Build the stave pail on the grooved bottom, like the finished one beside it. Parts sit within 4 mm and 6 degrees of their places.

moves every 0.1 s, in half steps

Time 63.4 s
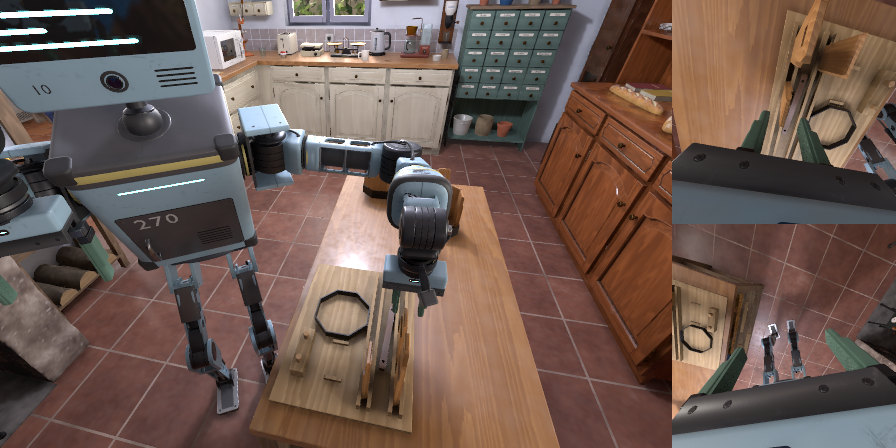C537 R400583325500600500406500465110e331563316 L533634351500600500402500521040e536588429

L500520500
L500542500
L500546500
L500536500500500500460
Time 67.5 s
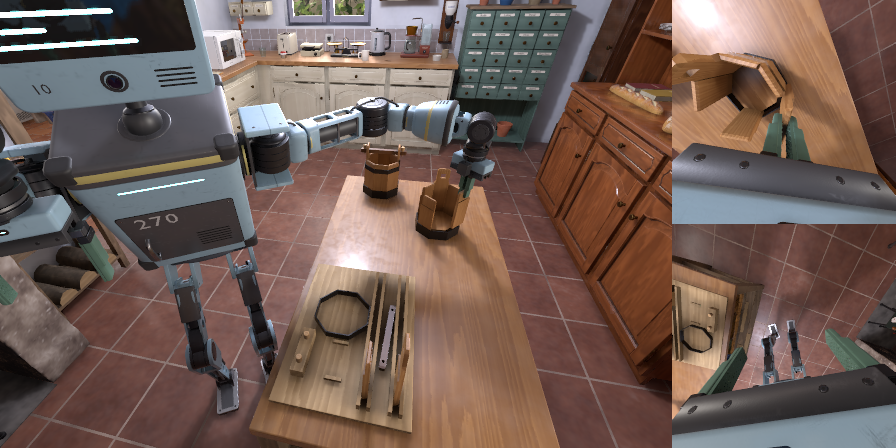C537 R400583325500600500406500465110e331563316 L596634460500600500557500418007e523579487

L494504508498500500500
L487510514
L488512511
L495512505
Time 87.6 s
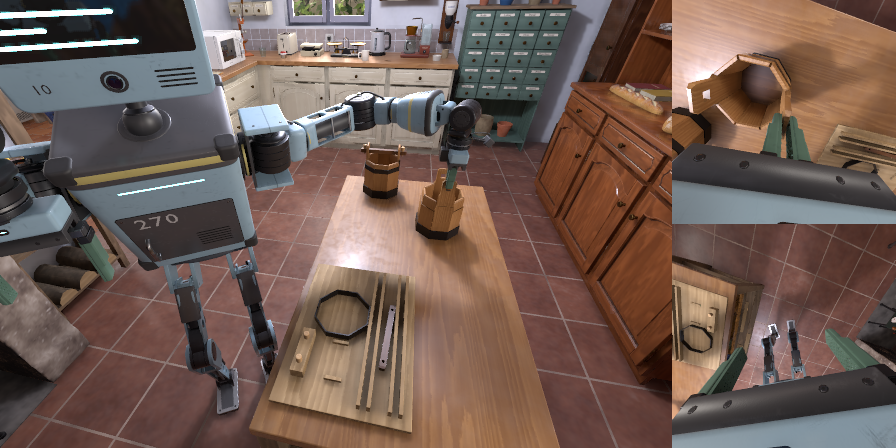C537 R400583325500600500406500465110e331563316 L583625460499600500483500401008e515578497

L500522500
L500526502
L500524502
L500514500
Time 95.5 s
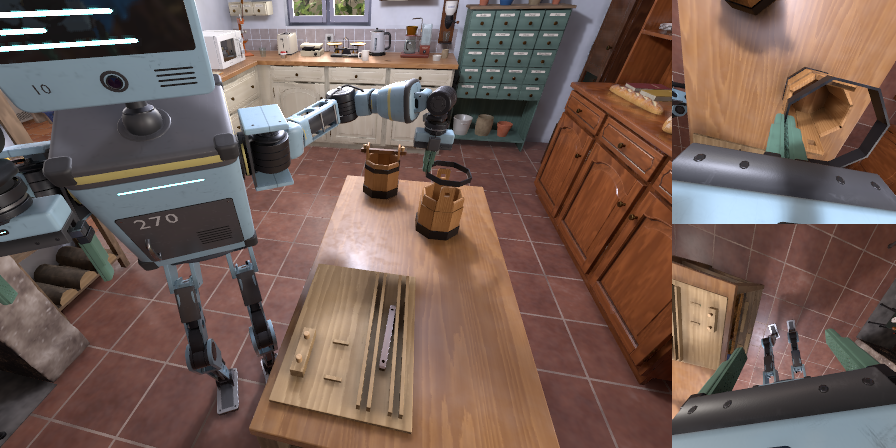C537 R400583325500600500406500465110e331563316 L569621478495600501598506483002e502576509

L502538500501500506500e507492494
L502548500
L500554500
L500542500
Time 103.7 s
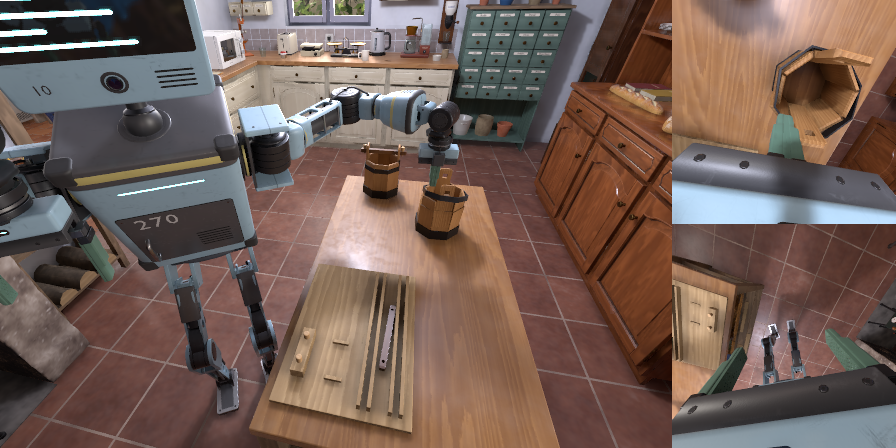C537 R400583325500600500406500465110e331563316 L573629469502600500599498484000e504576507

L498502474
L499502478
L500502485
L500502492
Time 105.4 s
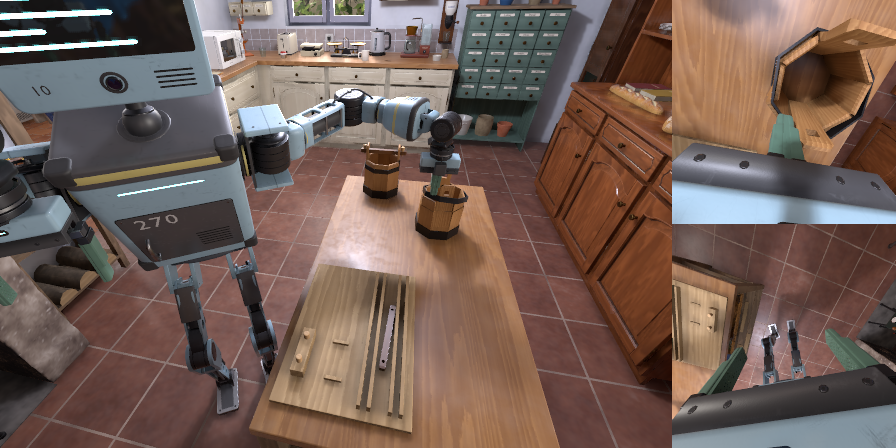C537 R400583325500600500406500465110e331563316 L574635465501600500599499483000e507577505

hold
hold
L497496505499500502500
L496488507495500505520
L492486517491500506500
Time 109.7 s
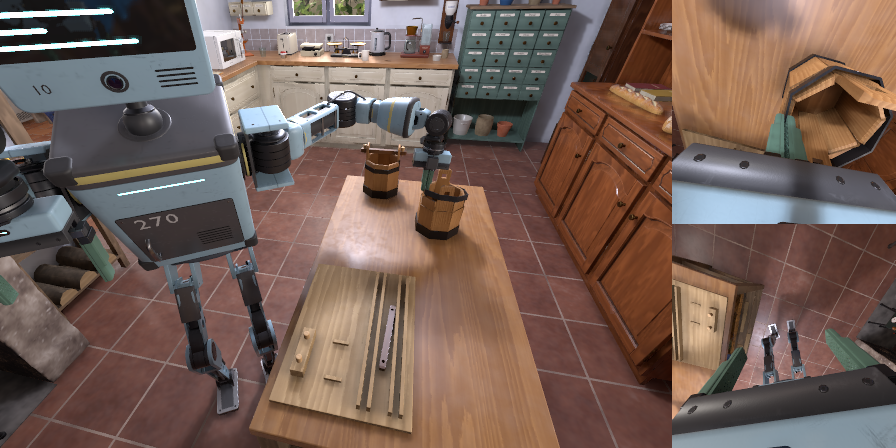C537 R400583325500600500406500465110e331563316 L570637475493599488599505485002e501580510

hold
hold
L500496502503500497500
L500492500507502496500
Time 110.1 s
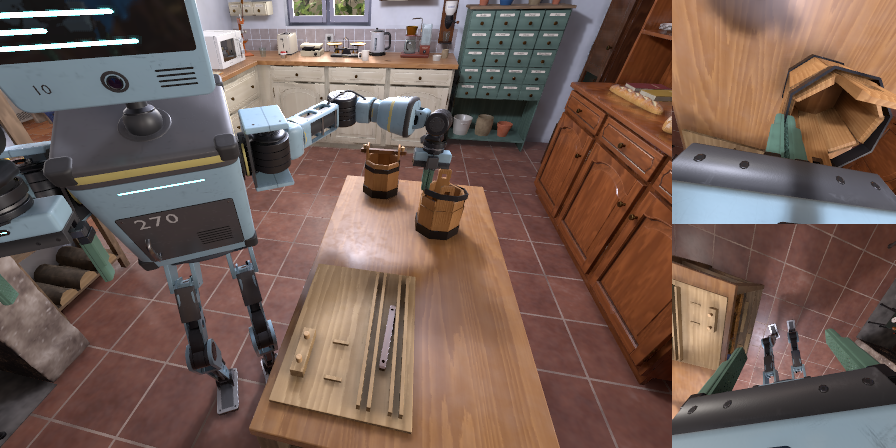C537 R400583325500600500406500465110e331563316 L570636475494599489599505485002e501580510

L498488500509502496500
L498488500511502493500
L498486500511502493500
L500486500511502493500
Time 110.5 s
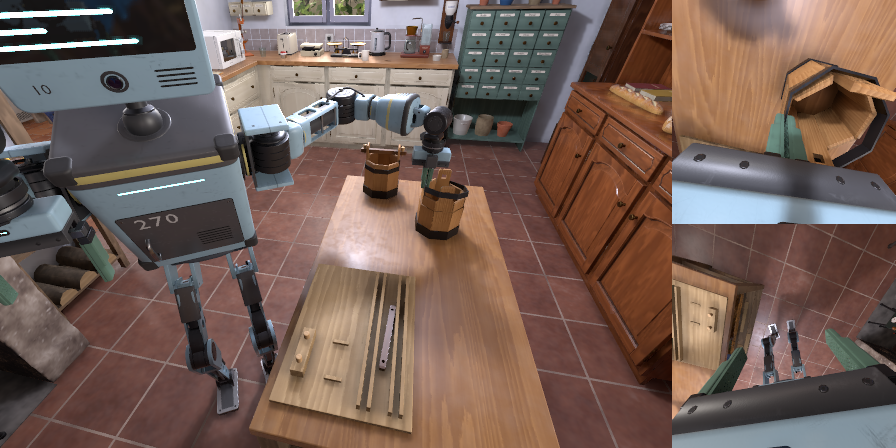C537 R400583325500600500406500465110e331563316 L569634475497600496599502484003e500577510

L500490500509502496500
L500492500507500496500
L500494500
L500496500503502495500
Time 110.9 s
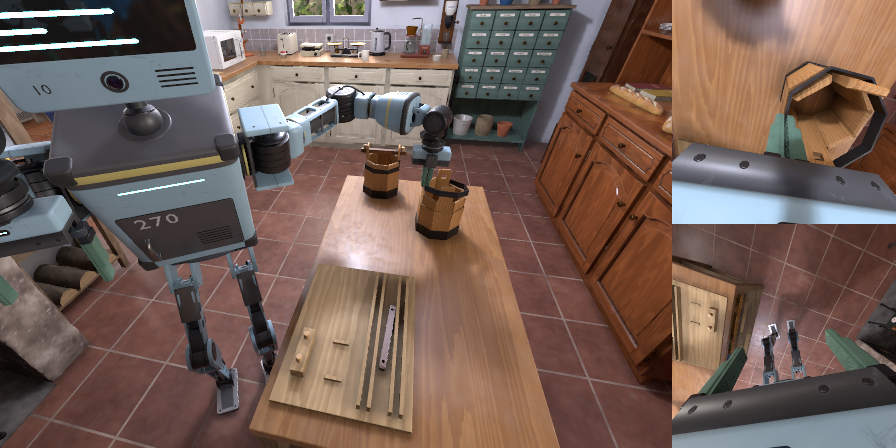C537 R400583325500600500406500465110e331563316 L569633475499600500599501484002e500576510

Le499508502
L500496500501500498500
L500498500
hold
hold
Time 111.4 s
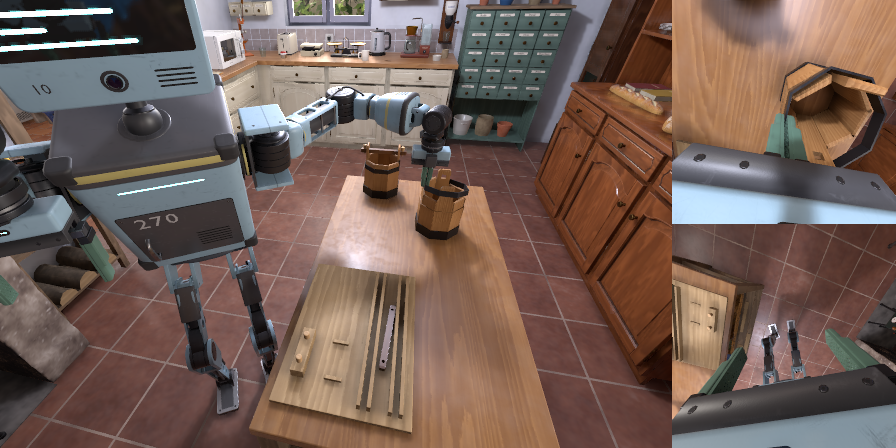C537 R400583325500600500406500465110e331563316 L569633475499600501599501484002e500577510

L500500500
L500504502
L500506502
L500508502
L500510502
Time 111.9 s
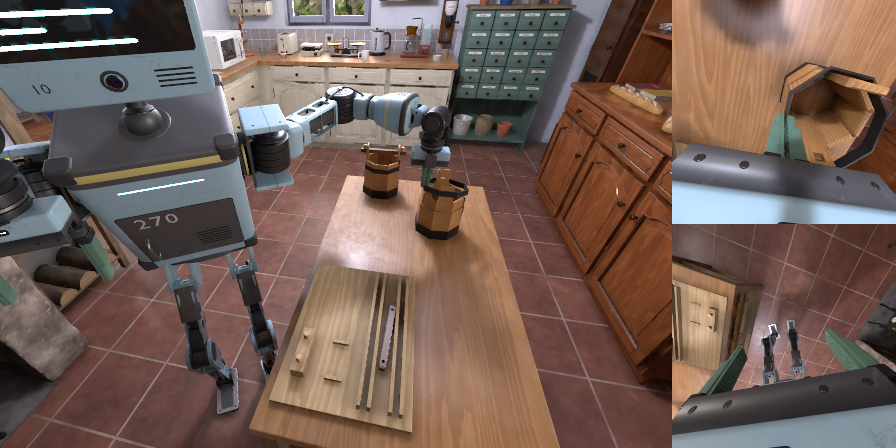C537 R400583325500600500406500465110e331563316 L569633475500600500599500484002e500577510

L500510502
hold
L500504500
L500504500
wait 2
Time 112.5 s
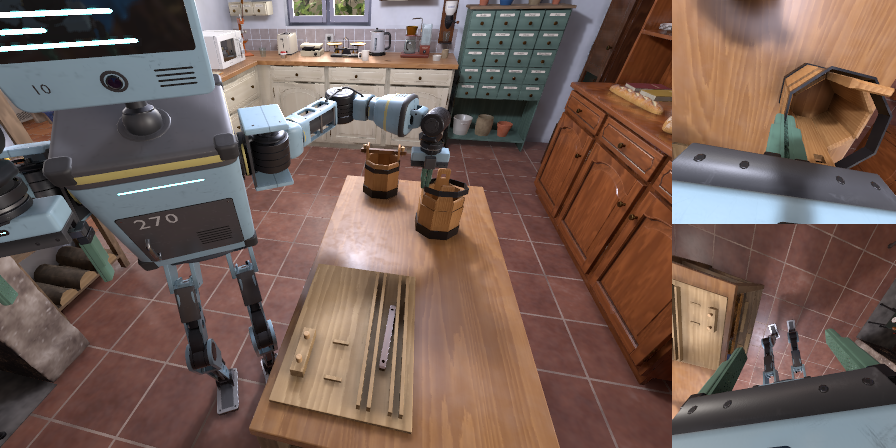C537 R400583325500600500406500465110e331563316 L569634476501600500599499484002e499577511

L500500500504500499500
L500496498508500498500
L500494500512500497500
L498494500514500499500
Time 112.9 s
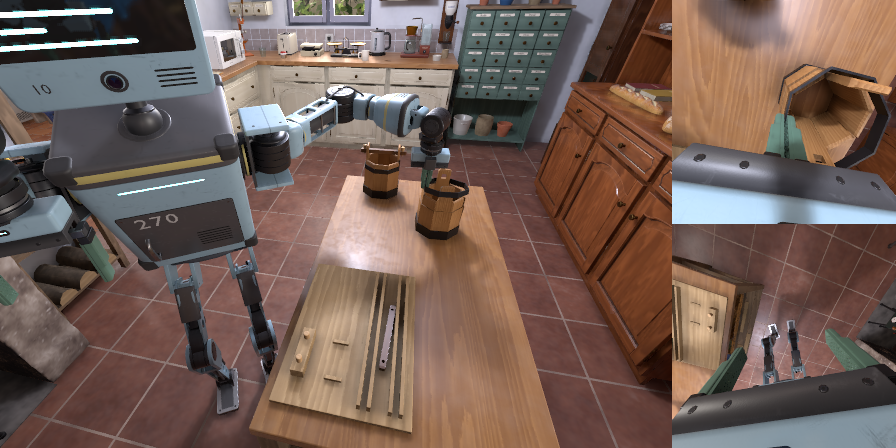C537 R400583325500600500406500465110e331563316 L569634475502600504599499484002e500576510

L498492500516500498500
L498492500518500498500
L499492502516500498500
L498494500514500499500
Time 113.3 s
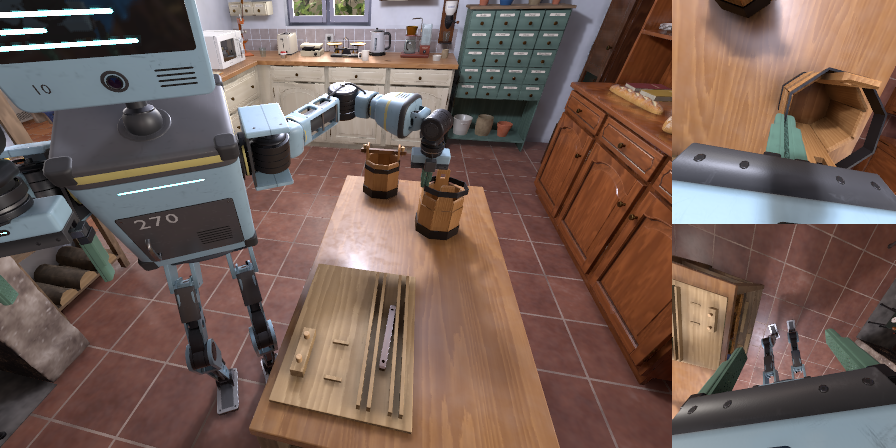C537 R400583325500600500406500465110e331563316 L569633475503599516599500484002e502573508

L498494499510500499500
L498494499508500500500
hold
hold
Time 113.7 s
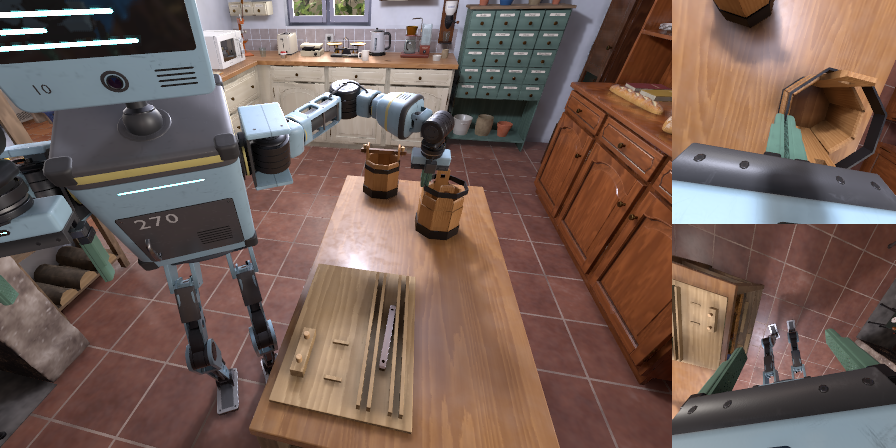C537 R400583325500600500406500465110e331563316 L568632475503597522599501484002e503572507

hold
hold
hold
L500500498504500501500
L501500498509500504500
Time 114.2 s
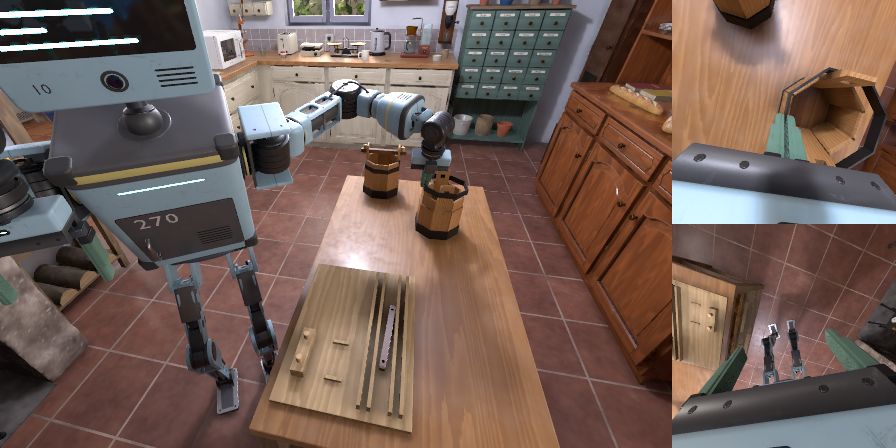C537 R400583325500600500406500465110e331563316 L568633475502597524599502484002e504571507

L501502498512500505500
L500506498510500506500
L498508500505500505500
L500508500503502503500
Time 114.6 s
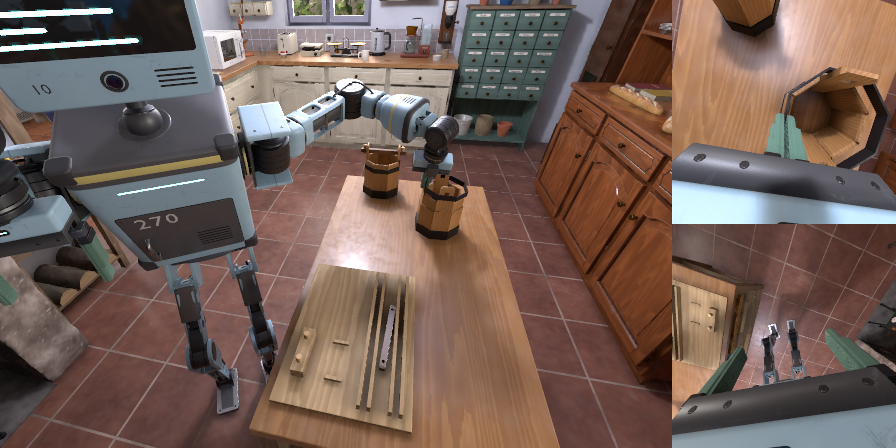C537 R400583325500600500406500465110e331563316 L568634475499595530599506485002e507571504

L500510498
L497514497
L498512500
L498510500
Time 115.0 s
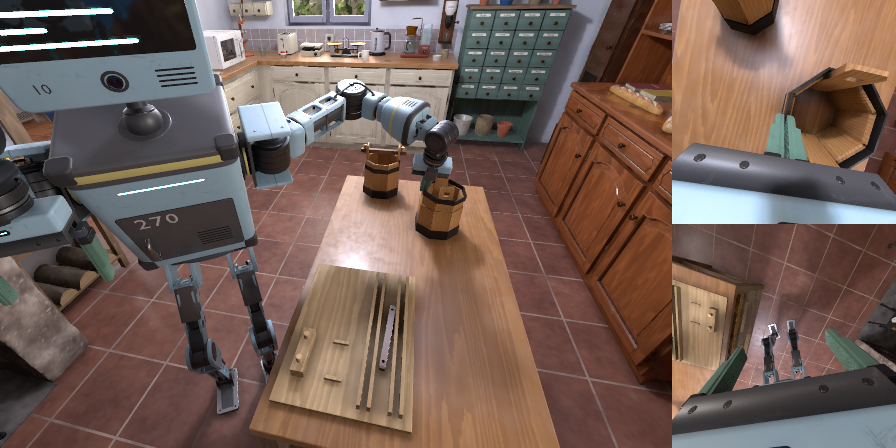C537 R400583325500600500406500465110e331563316 L568637475498595531598507484002e507571504

L500510500499500496500
L500510498
L500508498498500499500
hold
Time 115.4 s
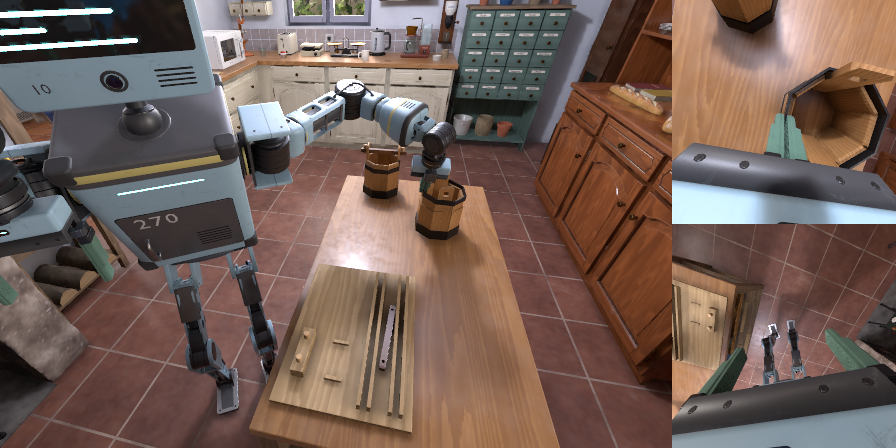C537 R400583325500600500406500465110e331563316 L568638475500595530599505484002e507571504

hold
hold
L500502498
L500502498499500502518
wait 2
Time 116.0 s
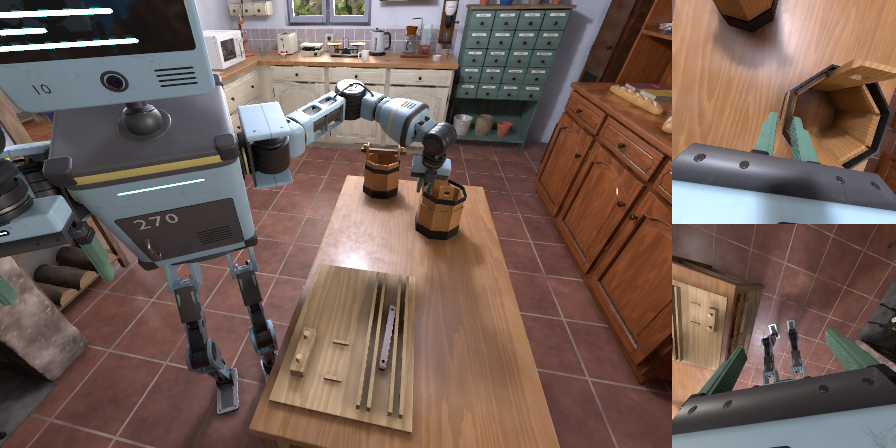C537 R400583325500600500406500465110e331563316 L568638475499595530599506484020e507571504

hold
L500498500
L500492500492500500500
L500484502483500498500
L505482505473500499500e475518523
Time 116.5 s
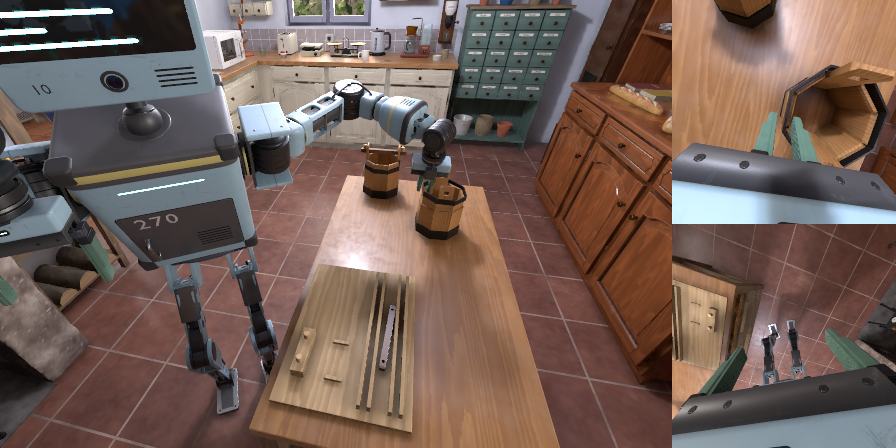C537 R400583325500600500406500465110e331563316 L568636475500597524599504484020e505571506

L510484508469500500500
L515494509471500499500
L517502508477500500500
L512504505485500500500
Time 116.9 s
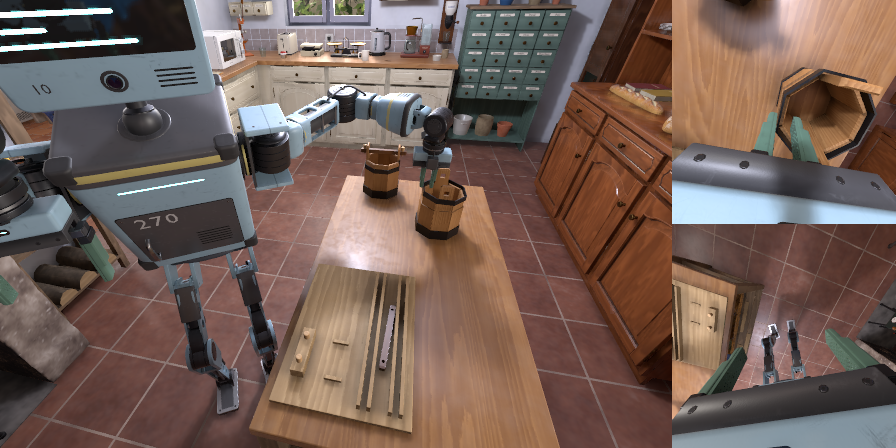C537 R400583325500600500406500465110e331563316 L571634477500600503599500484020e501576509

L505502503494500500500
L500500502498500500500
hold
hold
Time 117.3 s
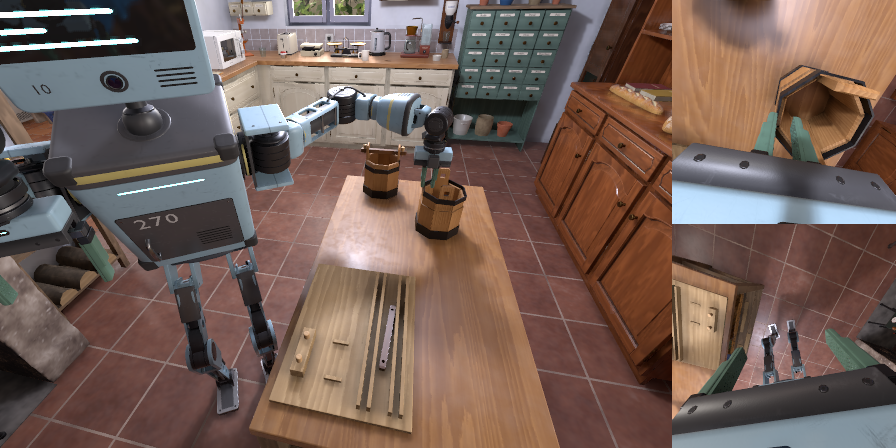C537 R400583325500600500406500465110e331563316 L572635477500600499599500484020e501577509

L502506501
L503512503
L502516501
L502520500
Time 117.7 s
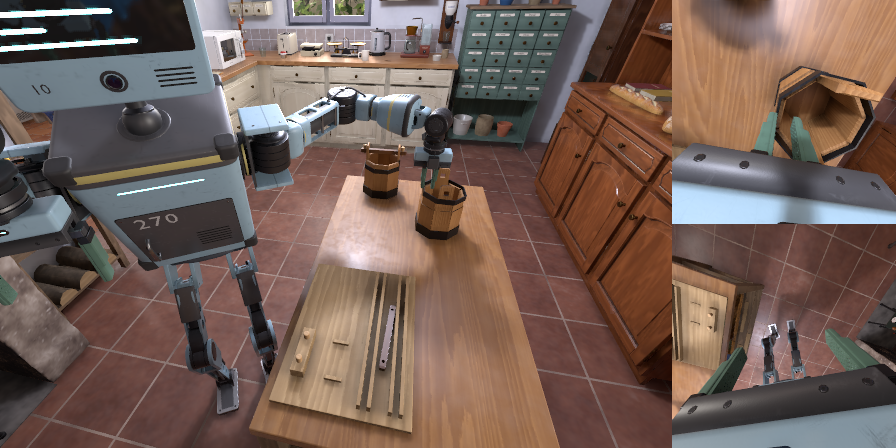C537 R400583325500600500406500465110e331563316 L572636478500600500599500483020e501577509

L502526500
L502524500
L500524500
L500522500
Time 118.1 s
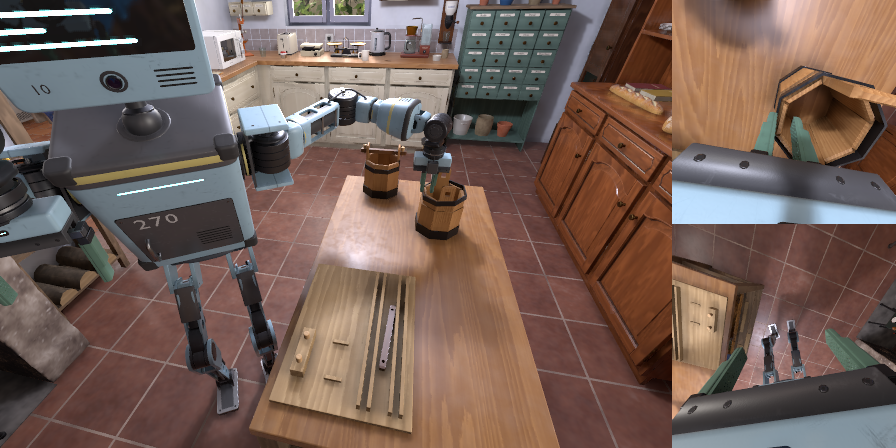C537 R400583325500600500406500465110e331563316 L572640478500600500599500483021e501578509

hold
L502506500
hold
hold
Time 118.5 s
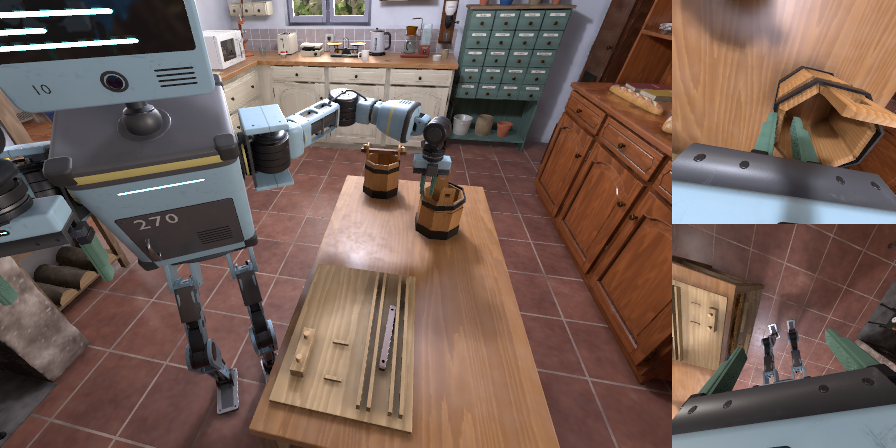C537 R400583325500600500406500465110e331563316 L572642478500600500599500484020e501578509

L502478500
L506454499500500500540
L522444497500500500540e516492488
L543450491500500500540
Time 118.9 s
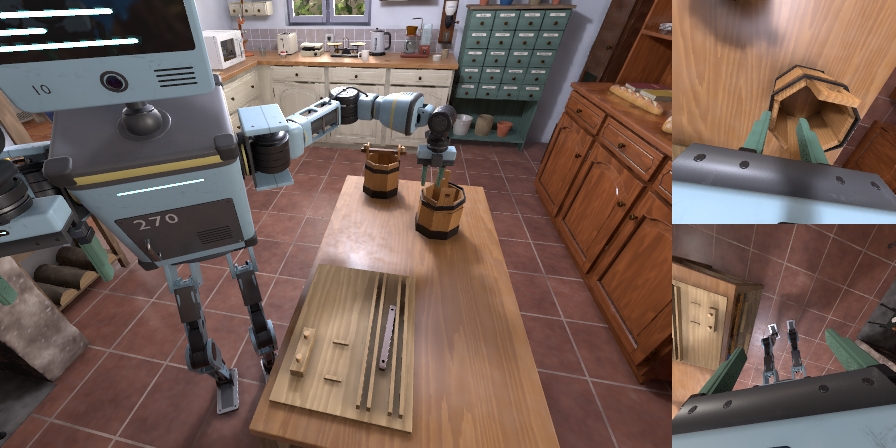C537 R400583325500600500406500465110e331563316 L575632477500600499599500484044e503577508

L563478488500500500540
L569508487500500500540
L551524491500500500540
L528528495502500500528
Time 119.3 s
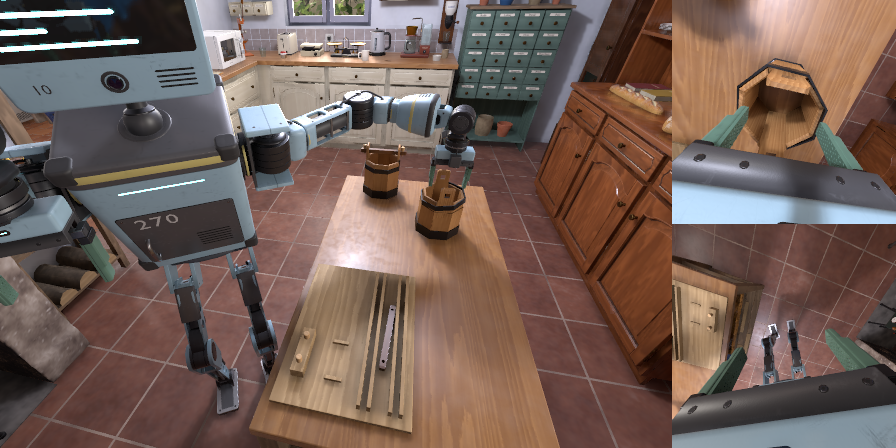C537 R401583325500600500406500465110e331563316 L588634475499600499599500484102e513577499

L510518499
L504508499500500498500
hold
hold
hold
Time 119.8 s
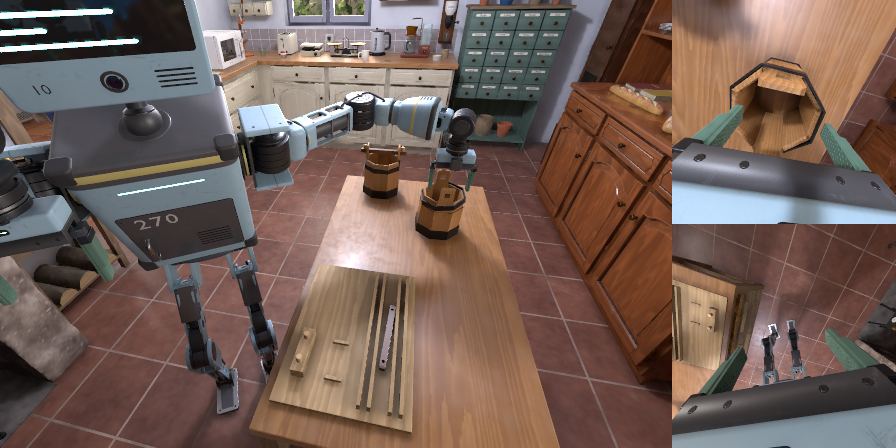C537 R400583325500600500406500465110e331563316 L589636474500600499599500484108e514578498

L499508496
L497514495
L499518494
L501522498
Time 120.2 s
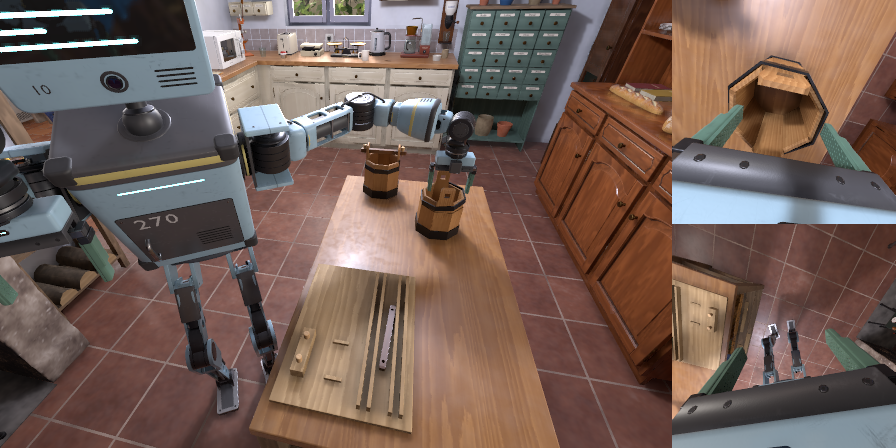C537 R400583325500600500406500465110e331563316 L588638474501600499599499484108e514579498

L500526500
L498528500
L498526500
L498524500
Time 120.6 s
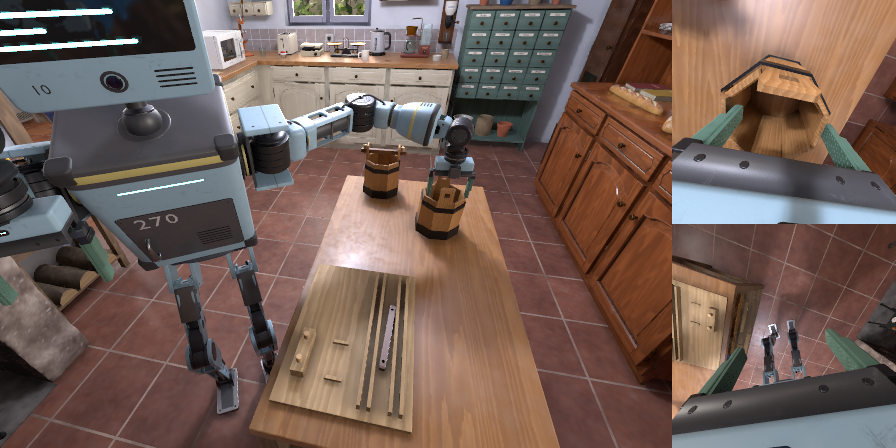C537 R400583325500600500406500465110e331563316 L589642474502600499599498484109e514579498

L496518499
hold
hold
L498508499
L498504499
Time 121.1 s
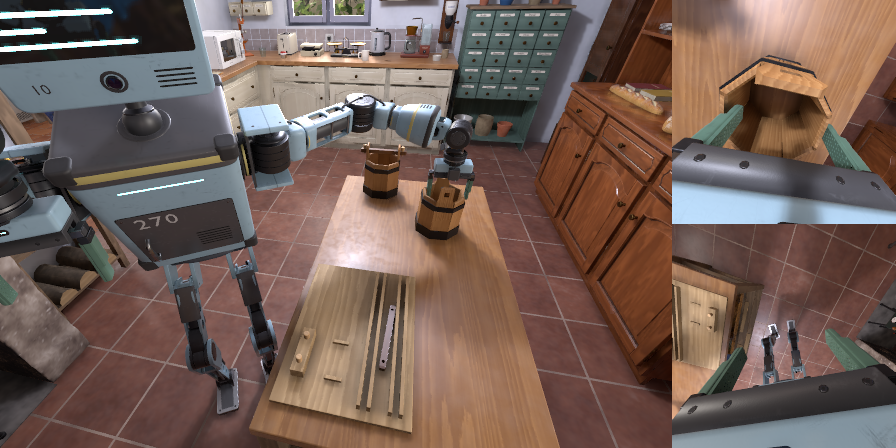C537 R400583325500600500406500465110e331563316 L589644474502600500599498484108e514580498

L498486499
L496466499
L486460503e488498511
L475468508e480496519
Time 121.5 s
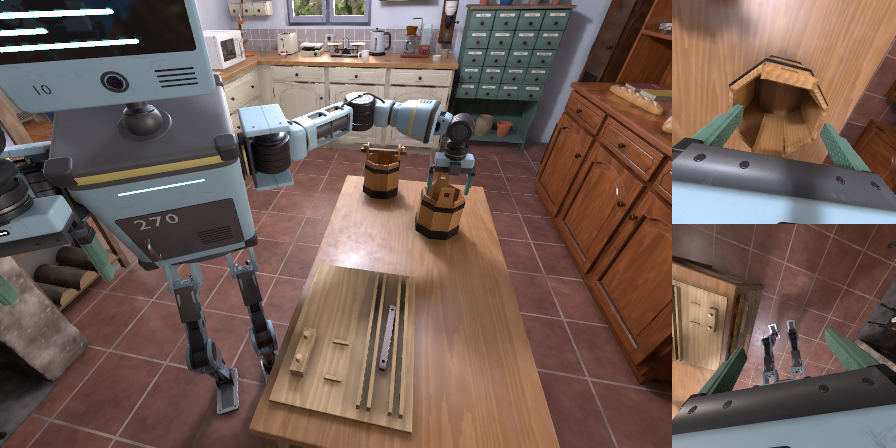C537 R400583325500600500406500465110e331563316 L587638474501600499599499484108e513579499

L476490510
L481510507
L490512502
L496506501
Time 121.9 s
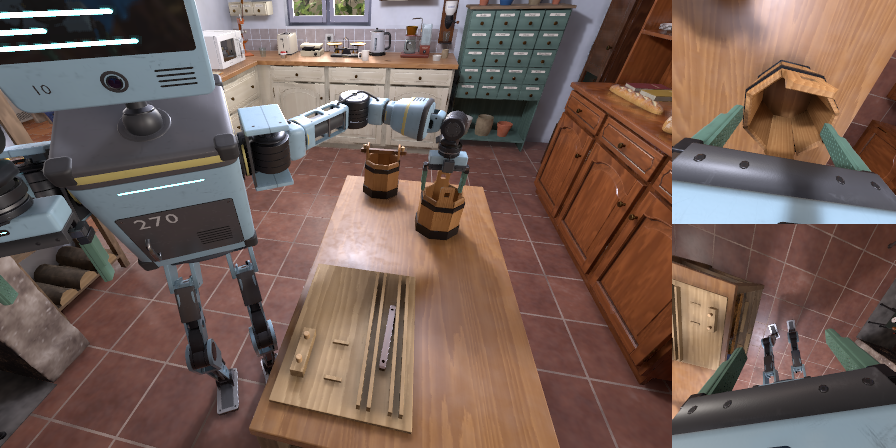C537 R400583325500600500406500465110e331563316 L583638475501600499599499484108e510578502

hold
hold
hold
L500508498
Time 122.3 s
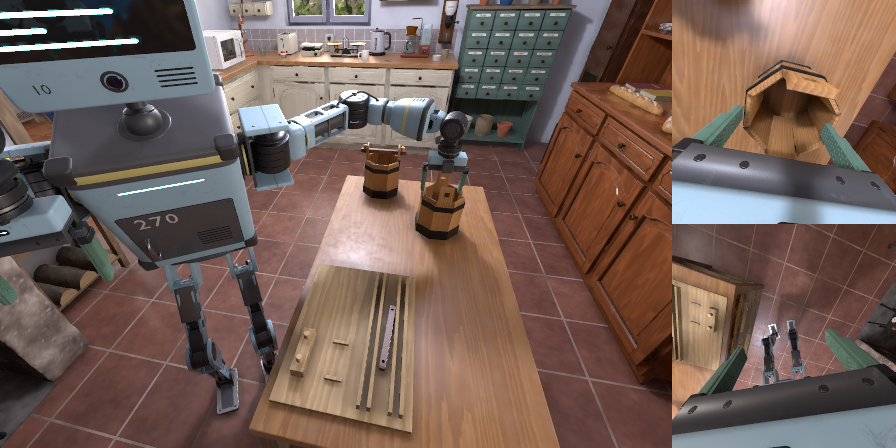C537 R400583325500600500406500465110e331563316 L583638475500600499599500484108e510578502

L497516497
L497520497
L500520498
L500522500
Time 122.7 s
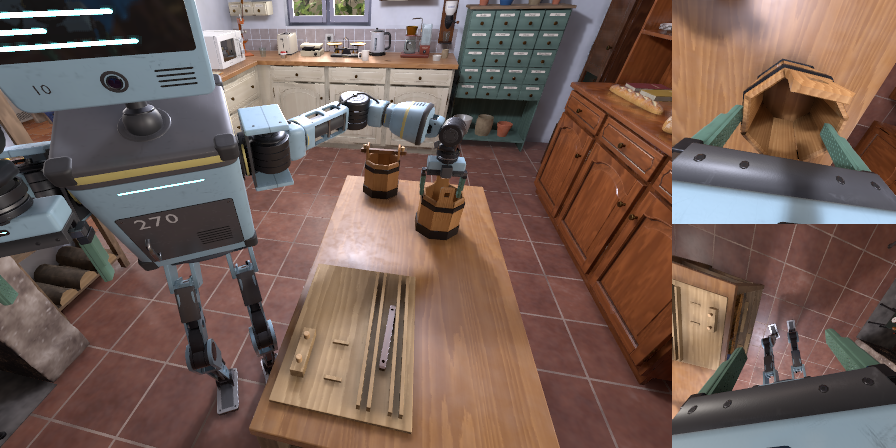C537 R400583325500600500406500465110e331563316 L582642475500600500599500484108e510579502

L500518500
L502514500
hold
hold
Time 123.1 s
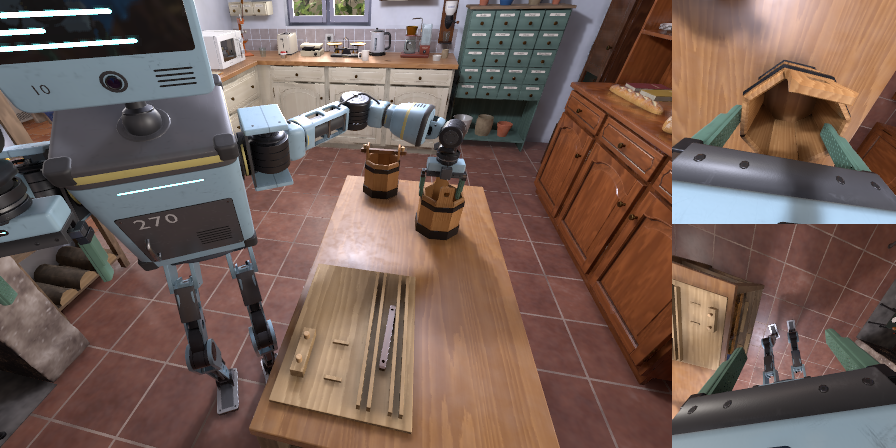C537 R400583325500600500406500465110e331563316 L582643475499600500599501484108e511579502

hold
L504490499
L506470499
L512462499
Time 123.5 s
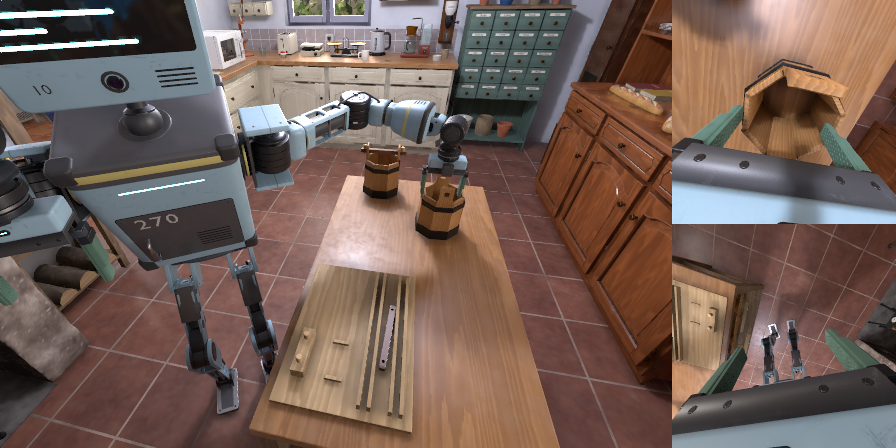C537 R400583325500600500406500465110e331563316 L583639475500600500599500484108e510578502

L522470499
L526490498
L523506500
L515508500
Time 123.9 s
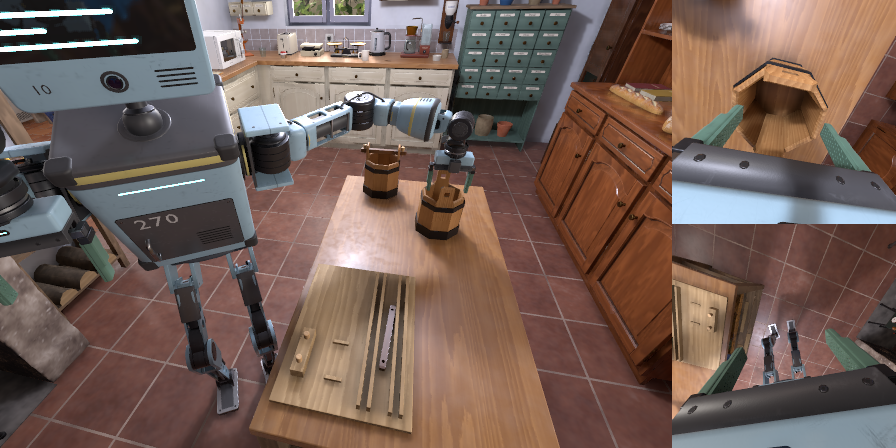C537 R400583325500600500406500465110e331563316 L588638475500600499599500484108e514578499

L506504500
hold
hold
hold
L502508500
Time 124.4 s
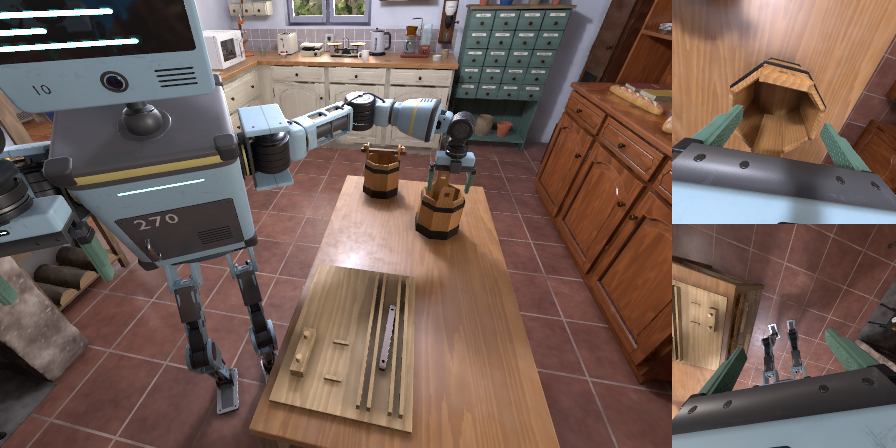C537 R400583325500600500406500465110e331563316 L588638475500600499599500484108e514578498

L503516497
L503520497
L502522500
L500520500
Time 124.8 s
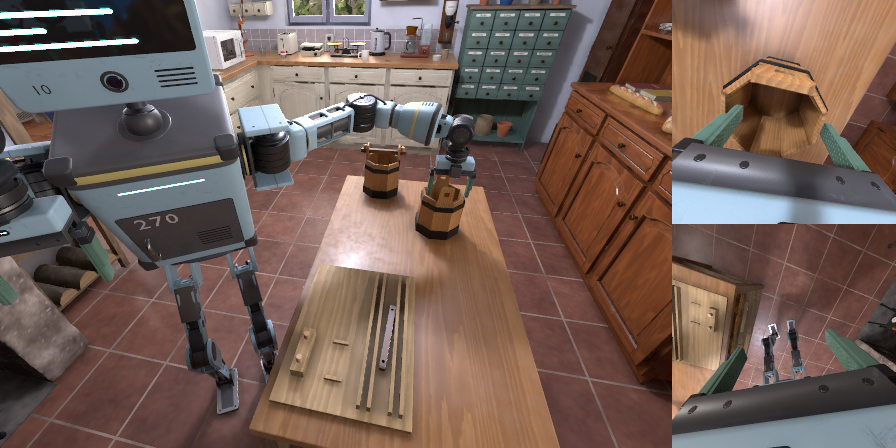C537 R400583325500600500406500465110e331563316 L589642474500600499599500484108e515579497

L498518500
hold
hold
L498508500
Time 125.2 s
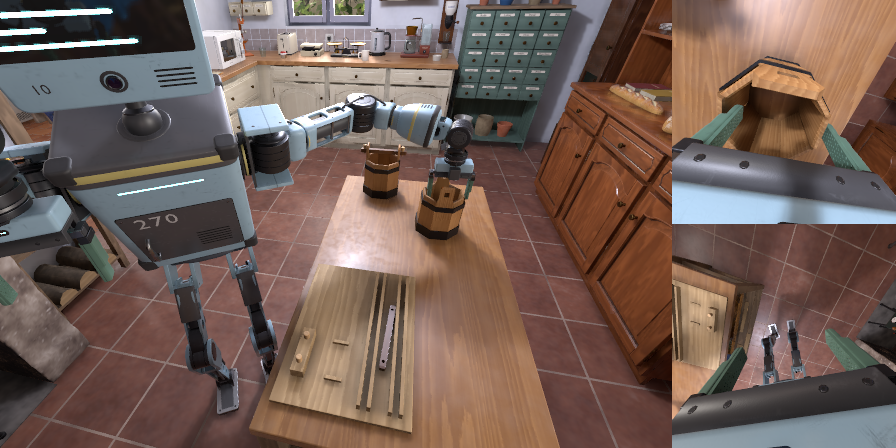C537 R400583325500600500406500465110e331563316 L589644474502600499599498484108e515579498

hold
L498506499
L498494500e503506497
L498482500
L500470500501500504500
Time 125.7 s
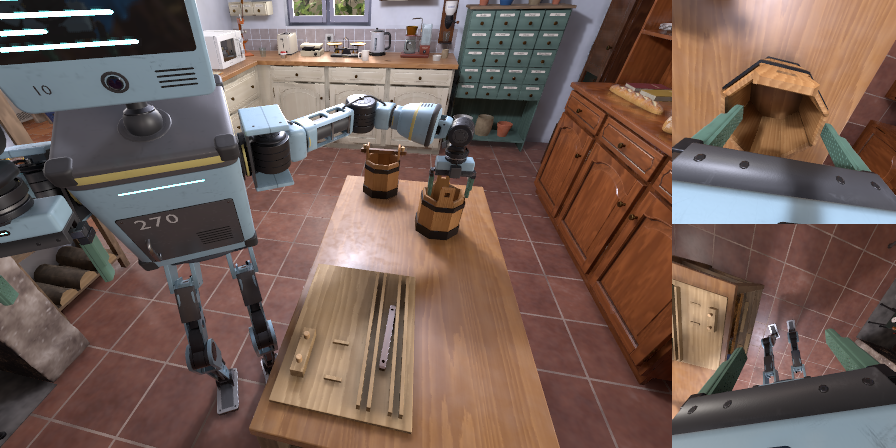C537 R400584325500600500406500465110e331563316 L589642474501600499599499484108e515580498

L500466502
L503476514
L509486529
L512496540
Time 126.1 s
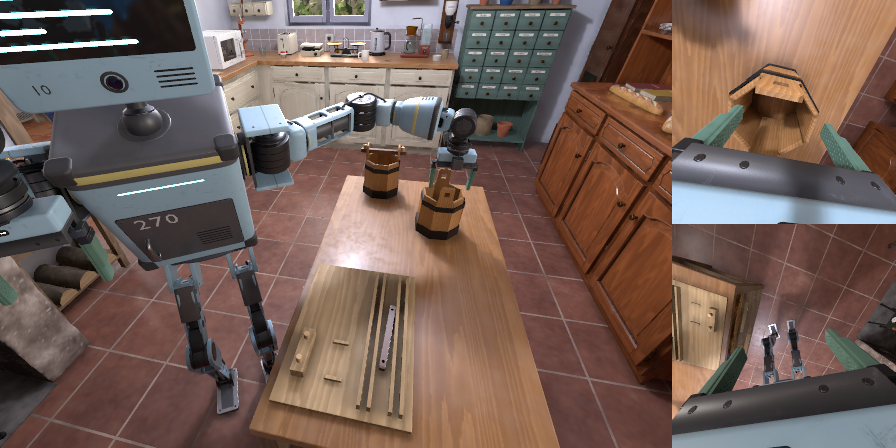C537 R400583325500600500406500465110e331563316 L591636479500600500599500484108e515579497

L513502542
L507502529
L503500512
L501500504
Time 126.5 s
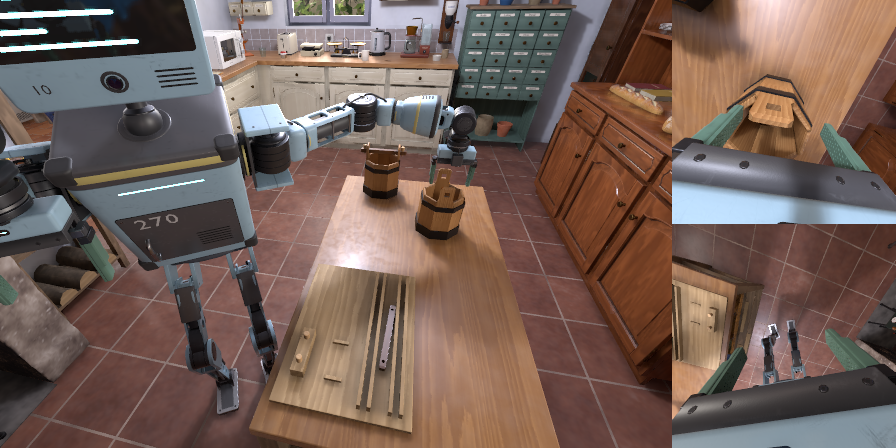C537 R400583325500600500406500465110e331563316 L592637484500600500599500484108e516579497

hold
hold
L500506500
L500510500
L500512500
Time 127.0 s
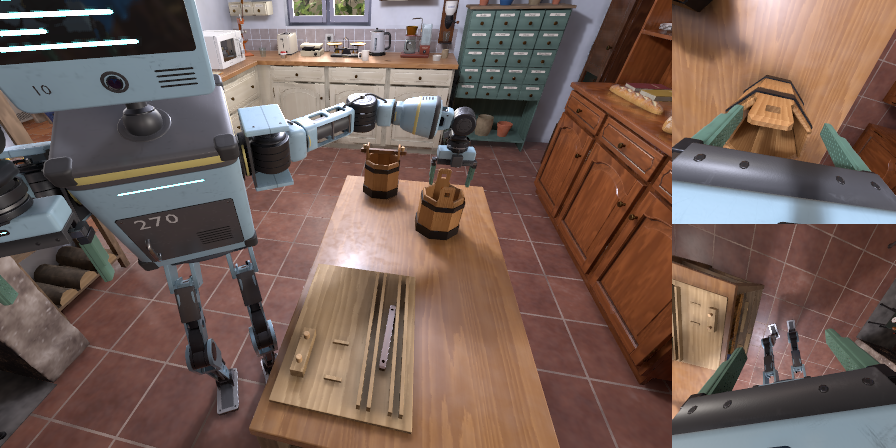C537 R400583325500600500406500465110e331563316 L592638484500600500599500484108e516579497

L500510500
L500508502
L499508502
L499508502
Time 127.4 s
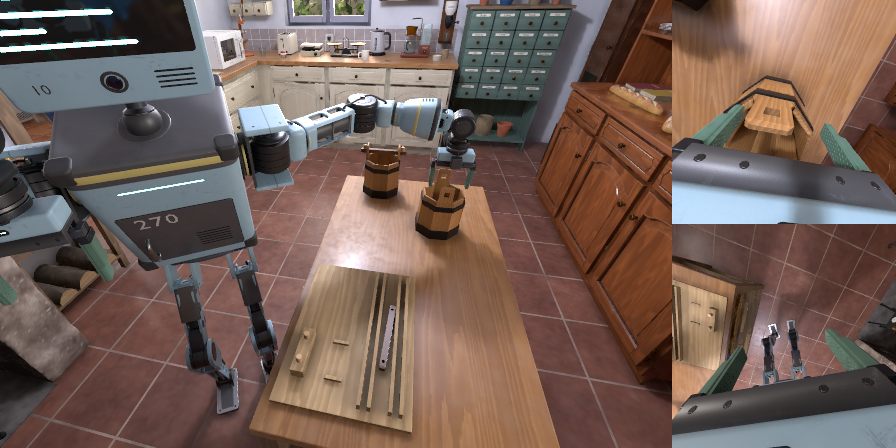C537 R400583325500600500406500465110e331563316 L592639484500600500599500484108e516579497

L501510504
hold
L503508503
L502502501
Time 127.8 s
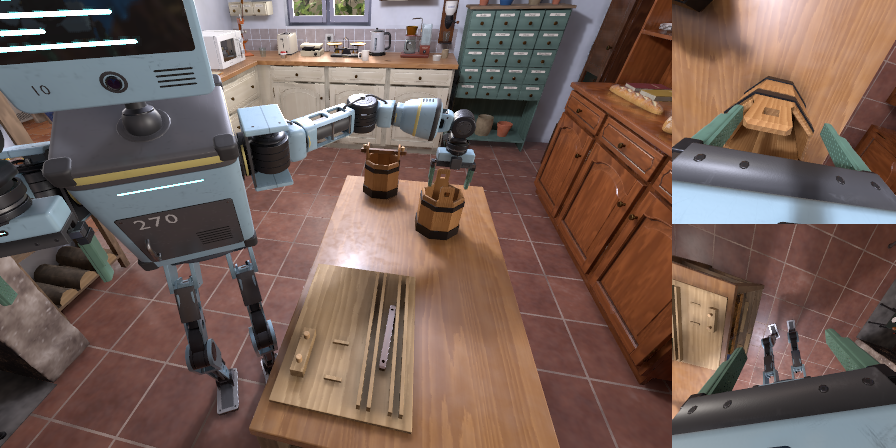C537 R400583325500600500406500465110e331563316 L591640484498600500599502484108e516580496

L502496501
L502490501
L500486502
L500488500
